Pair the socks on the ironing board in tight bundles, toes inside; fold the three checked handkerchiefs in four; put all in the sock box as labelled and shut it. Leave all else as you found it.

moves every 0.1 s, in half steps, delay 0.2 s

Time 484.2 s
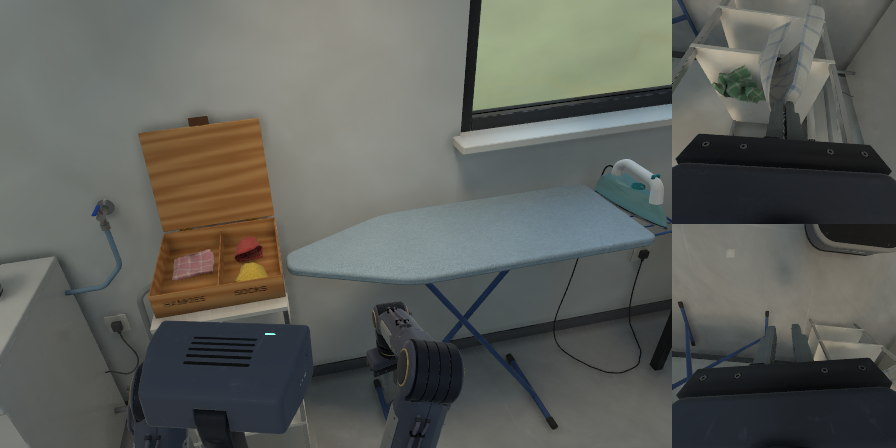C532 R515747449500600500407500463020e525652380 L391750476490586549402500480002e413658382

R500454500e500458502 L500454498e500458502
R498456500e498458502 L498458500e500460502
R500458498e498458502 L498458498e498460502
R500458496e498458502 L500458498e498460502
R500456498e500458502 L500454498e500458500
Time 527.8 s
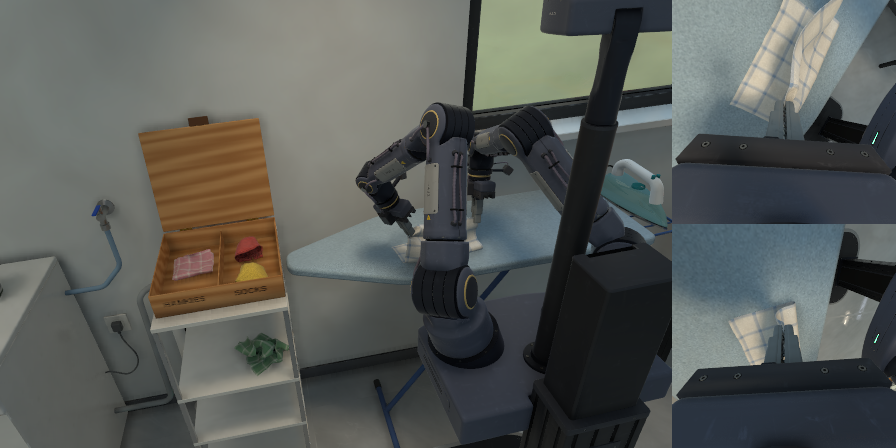C532 R589697554495596473525475406002e595606500 L539696542545589511565476428002e551595487

R493508513490498499500 L495508510485482511500
R493508513492498499500 L495508510485484511500
R495508512492498497500 L497510510485484511500
R493510511490496497500 L497510510485482511500
R493510511490496497500 L495512510485482511500
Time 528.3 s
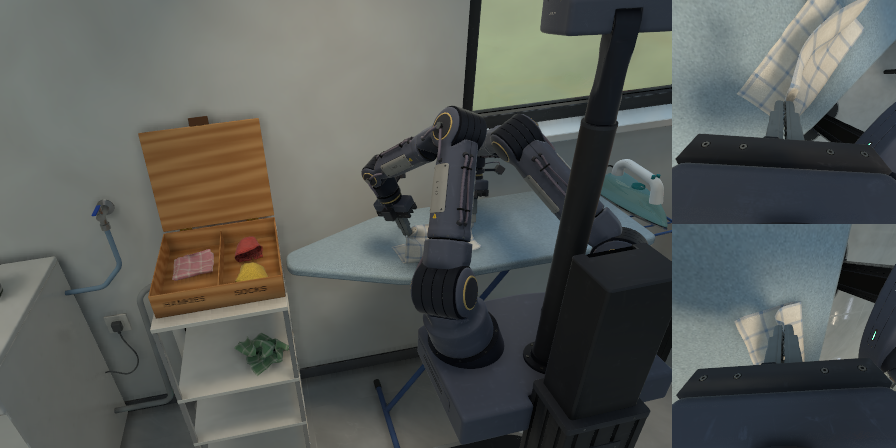C532 R587700558499593464525466409002e593613507 L537698545535594504577473442002e558600492

R495510510492498497500 L495512508485484511500
R495510510492498497500 L497512508485482511500
R497510508492498499500 L497512508485482511500
R497512508490498499500 L496512506485484511500
R495512508490498497500 L496512506485484511500
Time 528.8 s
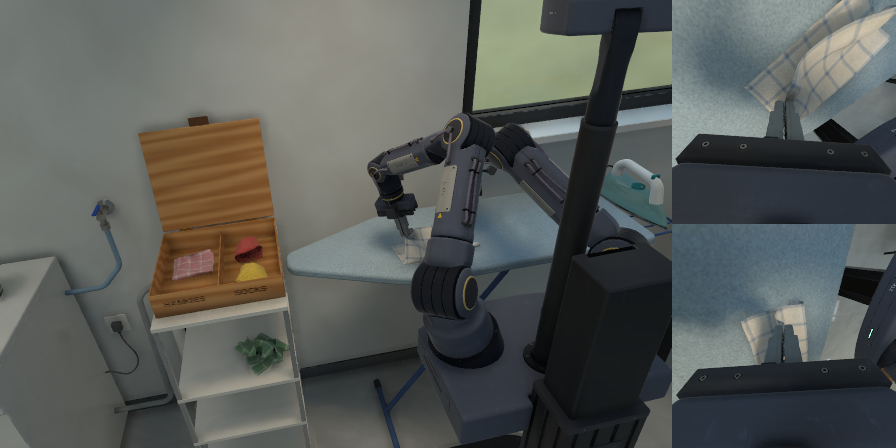C532 R585703562502590457527458413002e593622514 L536702548525597495588475460002e564607498

R495512508492498497500 L496512506485482509500
R496512506492498497500 L496512506485482509500
R496512504490498497500 L496514504485482511500
R496512504490498497500 L498514504485484511500e516542525
R498512504492498499500 L498514504485484511500
